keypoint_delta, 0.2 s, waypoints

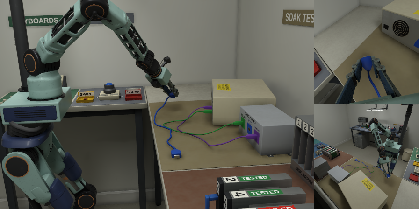R 61 393 1524, 42 68 61, 82 0 -57, 31. Camera 481, -1 28 96, 100 3 0

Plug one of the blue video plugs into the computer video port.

R510496498584501433522500454
